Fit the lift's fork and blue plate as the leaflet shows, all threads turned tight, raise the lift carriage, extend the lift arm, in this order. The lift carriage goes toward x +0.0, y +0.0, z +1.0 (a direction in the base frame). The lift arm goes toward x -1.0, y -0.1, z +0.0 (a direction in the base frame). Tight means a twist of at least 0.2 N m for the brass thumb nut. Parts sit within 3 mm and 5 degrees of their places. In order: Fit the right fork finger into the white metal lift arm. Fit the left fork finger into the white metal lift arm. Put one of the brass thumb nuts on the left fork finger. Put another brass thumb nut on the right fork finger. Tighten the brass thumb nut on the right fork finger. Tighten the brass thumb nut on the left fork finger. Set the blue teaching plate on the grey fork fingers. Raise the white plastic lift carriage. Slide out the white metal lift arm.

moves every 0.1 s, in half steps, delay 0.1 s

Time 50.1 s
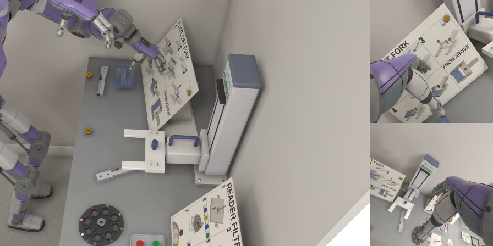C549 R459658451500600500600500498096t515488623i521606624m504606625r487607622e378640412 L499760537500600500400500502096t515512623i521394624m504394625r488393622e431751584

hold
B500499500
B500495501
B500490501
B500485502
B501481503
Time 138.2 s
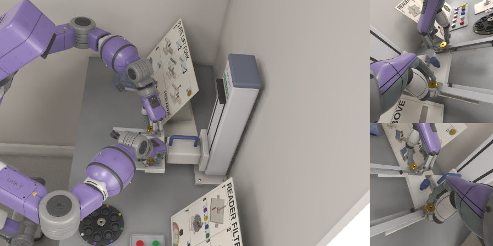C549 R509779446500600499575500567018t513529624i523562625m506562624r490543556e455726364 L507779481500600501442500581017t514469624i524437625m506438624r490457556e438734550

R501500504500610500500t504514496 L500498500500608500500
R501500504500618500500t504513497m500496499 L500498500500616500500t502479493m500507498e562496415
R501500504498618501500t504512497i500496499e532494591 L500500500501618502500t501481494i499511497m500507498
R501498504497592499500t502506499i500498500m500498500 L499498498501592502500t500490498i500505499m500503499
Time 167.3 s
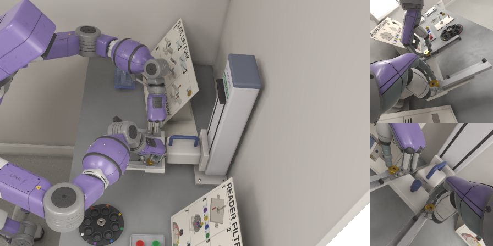C549 R509779446499600499594501534016t518531624i523561624m505563624r489543556e457724368 L508779481500600500485500599015t518468624i523435625m505440624r490458558e444736542

Rt506536483
R503500501501512497500 L497500497500492500500t498468486i498518494m500511495r500499499
R503500501501520497500 L497500497500484500500t498467485i498519493m500512495
R504498500499526498500 L497500497500488500500
R504498499500526500500 Lt499465483m500513494r500500499
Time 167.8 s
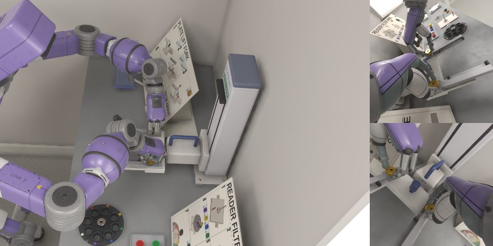C549 R508779446500600500597500526016t516531624i523561624m505563624r489543556e457724369 L508779481501600500477500597015t517468624i524436625m505439624r490457557e443737543

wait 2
Lt501465483i497520493m500514493
hold
Rt508528489i498491497m500487494 Lt500473489i498515495m500510495
Rt503510497i499497499m500495498 L499500496t500490497i499505498m501503498
Rt500499500i500501500m500501500 Lt500501500i500499500m500499500
Rt500499500i500501500 Lt500501500i500499500m500498500
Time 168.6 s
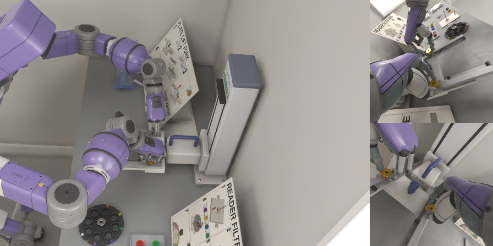C549 R508779447499600500598501518017t514531624i523561624m506564624r489543556e458725371 L508779481501600500477500597016t515468624i524435625m505440624r490457556e443737544

Rt501499500i500502500m500502500 Lt500501499i500498500m500498500
Rt501499500i500502500m500503500 Lt500501499i500497500m500497500
R502500499500502500500t500495499i500506500m500506500r500499502 Lt500505500i500494500m500494501r500501502
Rt501490500i500512501m500510501r500499505e501492502 Lt500511500i500491500m501490501r500501505
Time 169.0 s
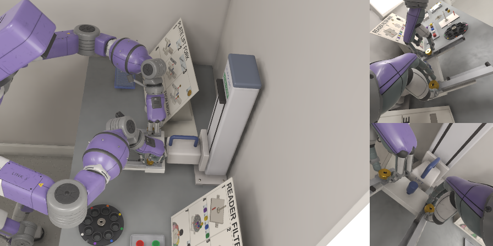C549 R509779446500600500599500517023t514527624i524563624m506566624r489543556e458725371 L508779481500600500477500597022t515472624i524433625m505437624r490457556e443737544

Ri500510501m500507501r501497506 Li500494500m501491501r500502506
Rt501495501i500505501m500503501r501498506 Lt500506500r500502506
Rt500499500i500501500r501499505 Lt500501500r500501505
Rt500501500r500500504
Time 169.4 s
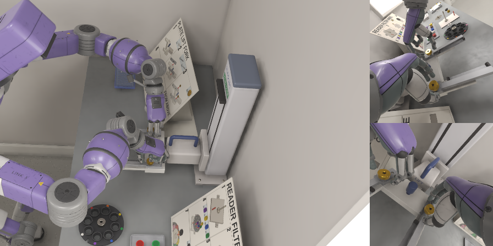C549 R509779446499600500599501516042t515518624i524574625m506575625r490540562e458724371 L508779481500600500477500597040t515481624i524425625m506427625r490460562e443737544

L500498500r500500502
R500498500 L500496500m501499500
R500492500 L500490500500498500500t500503501i500497500m501496500
R500476500499498498500 L498474505500494500500t500508501i500492500m500491500
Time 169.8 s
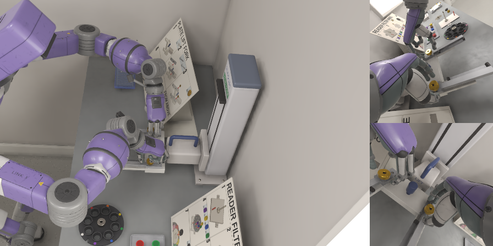C549 R509779446499600500599501516040t515519624i524574625m506574625r490540566e458724371 L508779481500600500477500597040t515481624i524425625m506426625r490460566e443736544

R501456504497494497500 L495460515500488500500t500513500i500487500m500486500
R507432512490478491500t500505500i500498500m500498500 L486458535500468500500t500517500i500484500m500484500
R512418521485460484500t500501500i500499500m500499500 L479466557500446500500t500518500i500483500m500483500e445474563
R517418523481448479500t500506500i500497500m500497500 L474468572500434500500t500517499i500484500m500484500e431470571
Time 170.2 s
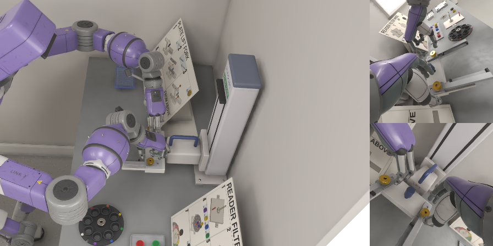C549 R510771447502600497597498523039t515520624i524574625m506574625r490540566e458720372 L506772484500600500467500594066t515493625i524412625m506412626r490460566e440733548

R517430523481444477500t500499500i500501500m500501500 L471472575498432501500t500510499
R519452523484442474500i500501500e497476497 L468474580498432501500
R519474523487440471500i500501500e496492489 L467480587498434501500
R519492523488440468500e494504485 L465484594500434500500
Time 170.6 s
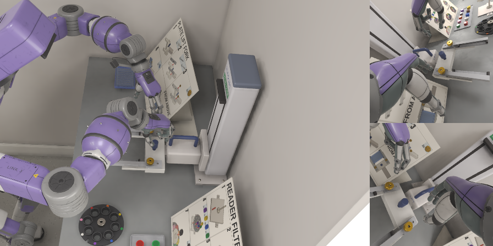C549 R514756452522597488580489559037t515522624i524573625m506573625r490540566e457712372 L501766500501600500427500568096t515510624i524396625m506396626r490460566e425728562

R519502521490442467500 L461490600501436502500
R519508521492440469500 L458494610501438502500
R520514518494440468500 L456500615501442502500
R520520518499440468500 L458512616500448500500
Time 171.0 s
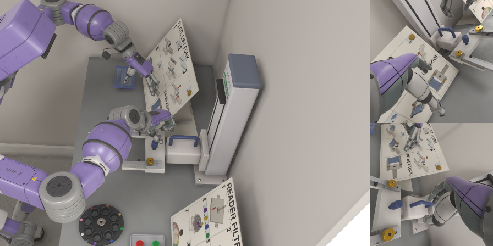C549 R519755457546589495545481587038t515521624i524573625m506574625r490540566e456714369 L493763520500600500404500529096t515510624i524396625m506396626r490460566e409726570

R519526516504442471500 L460524609500458500500
R525530514506454476500e499510498 L461542602501470502500
R528528513504468482500 L463554600501480502500
R519518510502484489500 L465568594500490500500
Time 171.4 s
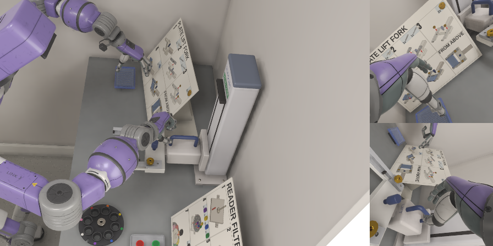C549 R524760461561577518504475597038t515521624i524573625m506574625r490540566e456718367 L485768543500600500400500498096t515510624i524396625m506396626r490460566e392724575

R506510504500494496500 L465578590
R500500500 L472568573500498500500
L481548552
L491526527
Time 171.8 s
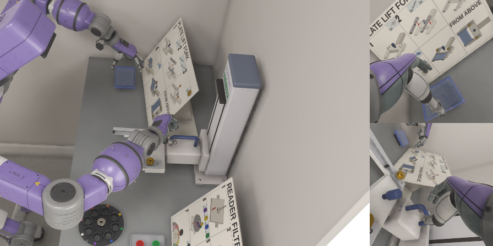C549 R526762462563574523496474597038t515521624i524573625m506574625r490540566e457720368 L478782561500600500400500493096t515510624i524396625m506396626r490460566e381723575

hold
hold
L500500500
L500502500
L500516500
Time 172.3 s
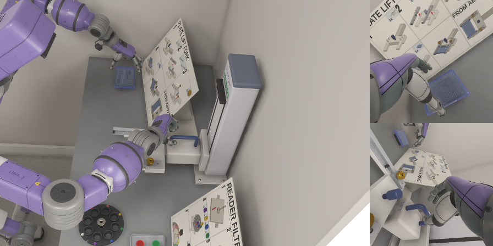C549 R526762462563574523496474597038t515521624i524573625m506574625r490540566e457720368 L477786565500600500400500493096t515510624i524396625m506396626r490460566e380723575

L501532497
L501542497
L500542500t500496501i500504501m500502500
L499534503502500499500t500490501i500509501m500508500
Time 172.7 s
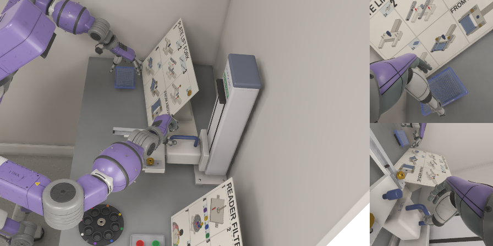C549 R526762462563574523496474597038t515521624i524573625m506574625r490540566e457720368 L477791564500600500400500493096t515510624i524396625m506396626r490460566e382724575

L500526500t500489500i500511500m500511499
L499516498t500498500i500501500m500501500
L500510500t500486502i499504501m500504500r500500499
Lt502469501i499513502m500511500r500500497
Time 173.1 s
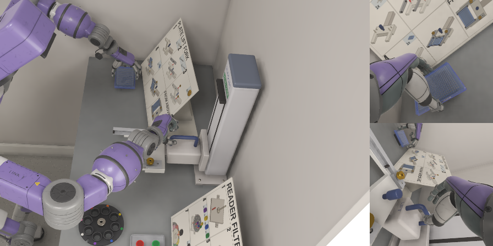C549 R526762462563574523496474597038t515521624i524573625m506574625r490540566e457720368 L477796565500600501400500493084t515503624i524404625m506404625r490460566e383725575

Lt502458497i499520501m500519499
Lr500500497
Lt502460495i499521500m499519498r500500497
L502498499
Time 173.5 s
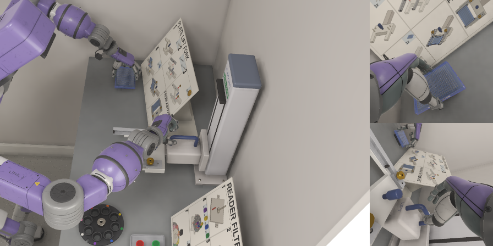C549 R526762462563574523496474597038t515521624i524573625m506574625r490540566e457720368 L477797565500600501400500493079t515499625i524405626m507404625r490460563e383725575

L502488499r500500497
L501474497r500499497
L500458489
L501446474
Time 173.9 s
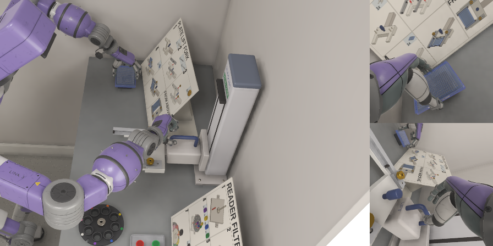C549 R526762462563574523496474597038t515521624i524573625m506574625r490540566e457720368 L477795565500600501400500493079t515499625i524405626m506404625r490460559e382724575

L507438444500502500500r500499498
L511434415
L511440400
L512444395r500499499
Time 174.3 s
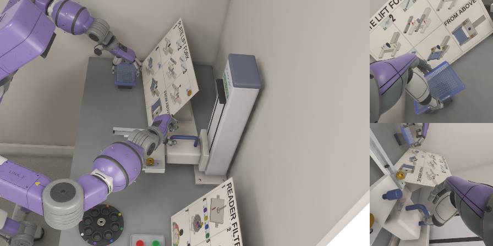C549 R526762462563574523496474597038t515521624i524573625m506574625r490540566e457720368 L478783554500600501400501494079t515499625i524405626m506404625r490458557e383723575

L511454393
L512464389e572510492
L513478382498502501500e584510485
L514486384e592508478
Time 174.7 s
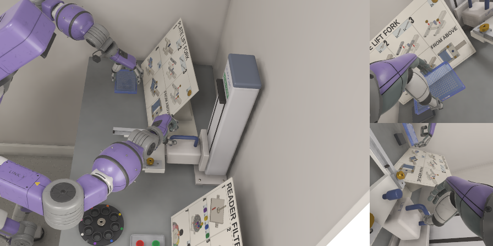C549 R526762462563574522496474597038t515521624i524573625m506574625r490540566e457720368 L480773532500600501400500493079t515499625i524405626m506404625r490457556e394726574

L513496380
L513500380
L514502377500502500500
L514504379e610510435
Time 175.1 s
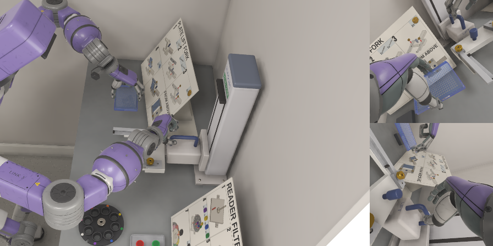C549 R526762462563574522496474597038t515521624i524573625m506574625r490540566e457720368 L483771507500600500400500494079t515499625i524405626m506404625r490457556e414728568

L514508379
L513512380500502500500
L513516380
L512520384e579516404
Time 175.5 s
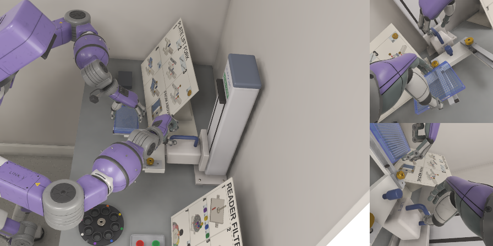C549 R526762462563574522496474597038t515521624i524573625m506574625r490540566e457720368 L485773482500600500400500495079t515499625i524405626m506404625r490457556e436731553

L507528412e555514424
L504532443
L503526473
hold
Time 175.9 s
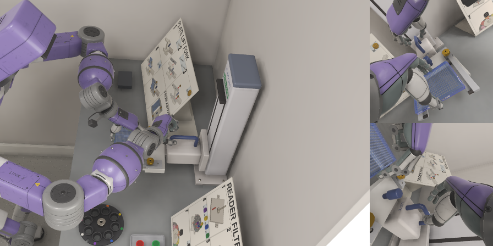C549 R526762462563574522496474597038t515521624i524573625m506574625r490540566e457720368 L487778463500600501400500495079t515499625i524405626m506404625r490457556e448735537

hold
Lt501461496i498521501m500519499
hold
L499500503
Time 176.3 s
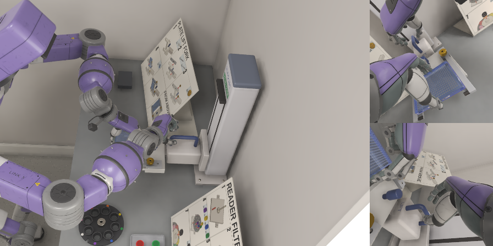C549 R526762462563574523496474597038t515521624i524573625m506574625r490540566e457720368 L487779462500600500400500496079t515499625i524405626m506404625r490457556e448735536

L499502503503500501500
L499506503
L500508500
L500510500
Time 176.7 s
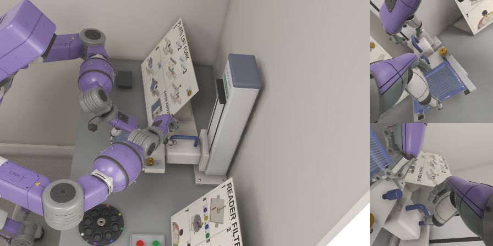C549 R526762462563574523496474597038t515521624i524573625m506574625r490540566e457720368 L487780463500600501400500496079t514498625i523405626m506404625r490457556e448736536

L500510500
L498512501
L500510500
L500508500
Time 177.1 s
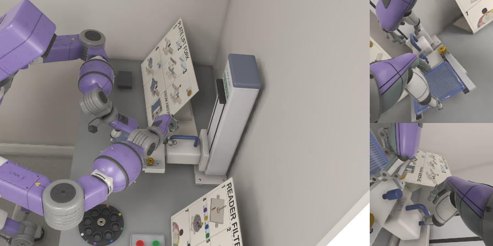C549 R526762462563574523496474597038t515521624i524573625m506574625r490540566e457720368 L487782463500600502400500496079t514499625i523405626m506404625r490457556e448737536

hold
hold
R512514504 Lt501470498i499516501m500515499
R524526506t500503500i500498500m500498500 L500500500t500490501i500505501m500505500
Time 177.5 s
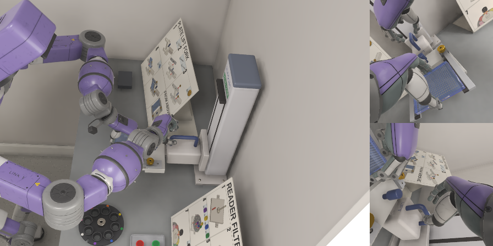C549 R526762462563574523496474597038t515521624i524573625m506574625r490540566e457720368 L487783463500600502400500496079t514498625i523405626m506404625r490457556e448737536

R531536510t500505500i500495500m500495500 Lt500501500i500499500m500499500
R531534508 L500498500t500501500i500499500m500499500
R525528510t500504500i500495500m500495500 Lt500501500i500498500m500498500
R520522507t500504500i500495500m500495500 L500494500t500501500i500498500m500498500
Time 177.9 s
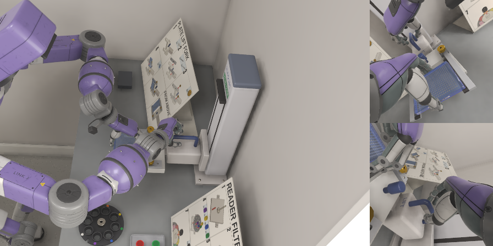C549 R532768464563574523496474597030t515525624i524569625m506570625r490540566e459727372 L487783463500600502400500496084t514501625i524403626m506403625r490457556e448737536

R513516506i500495500m500495500 L500478500t500504500i500498501m500495500r500501502
R509510501t500504500i500495500m500495500 L501456502500502500500t501500500i500502500m500503500r500502510
R504506500t500504500i500495500m500495500 L504430505500510500500t501492500i500509500m500510500r500502510e500458511
Rt500504500i500495500m500495500 L507410508500520500500t501490500i500510500m500512500e494446519
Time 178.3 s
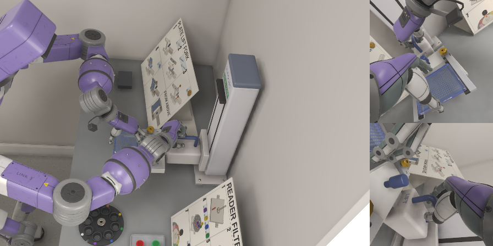C549 R535771465563574523496474597020t515528624i524563625m506564625r490540566e459731375 L487778463500600501400500496089t514504625i524401626m506400625r490459559e448735536

R501502502t500504500i500495500m500495500 L511392513500528500500t500491499i500509499m500512500e488440526
Rt500504500i500495500m500495500 L513386517500534500500t500491500i500510500m500512500e484440525
Rt500504500i500495500m500495500 L513384518498536501500t500490500i500510500m500512500
Rt500504500i500495500m500495500 L516380520498540501500t500489500i500511500m500511500
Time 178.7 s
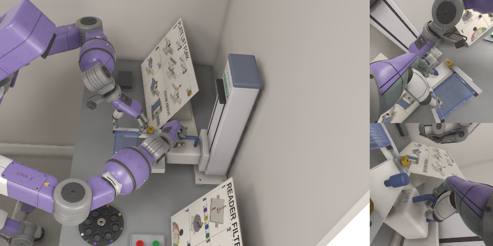C549 R535772465563574523496474597009t515533624i524557625m506558625r490540566e459731376 L489758465500600502401500514062t515492624i524414626m506416625r490460566e446724541

Rt500504500i500495500m500495500 L517384523501542502500t500491500i500506500m500505500
R500498500t500504500i500496500m500496500 L521386526500546500500t500498500i500505500m500504500
R500488500t500504500 L525388531498550501500t500497500i500503500
R500476500t500505500 L529390536498554501500t501488498i500508499m500508498r500500499
